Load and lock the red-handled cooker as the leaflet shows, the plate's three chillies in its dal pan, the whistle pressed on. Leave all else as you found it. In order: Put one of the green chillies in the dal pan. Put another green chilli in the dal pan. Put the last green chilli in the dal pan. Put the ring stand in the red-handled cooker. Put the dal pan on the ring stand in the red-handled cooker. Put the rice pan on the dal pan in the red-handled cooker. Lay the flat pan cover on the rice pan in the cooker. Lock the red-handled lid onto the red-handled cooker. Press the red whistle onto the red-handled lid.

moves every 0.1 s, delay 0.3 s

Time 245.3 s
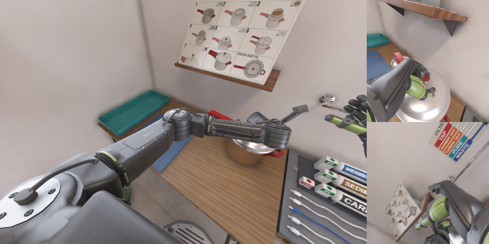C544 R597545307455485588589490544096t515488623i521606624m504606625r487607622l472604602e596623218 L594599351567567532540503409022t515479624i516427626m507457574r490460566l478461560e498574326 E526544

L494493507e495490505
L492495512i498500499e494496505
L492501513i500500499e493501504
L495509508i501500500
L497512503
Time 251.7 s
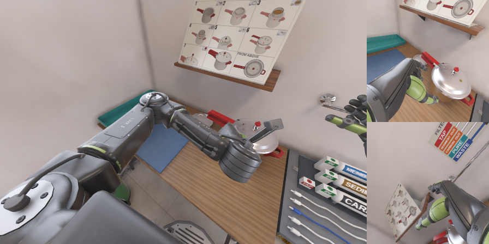C544 R597545307455485588589490544096t515488623i521606624m504606625r487607622l472604602e596622217 L556591324566568530540501409057t515502624i515404626m506456574r491460566l478460559e479565336 E526544

done
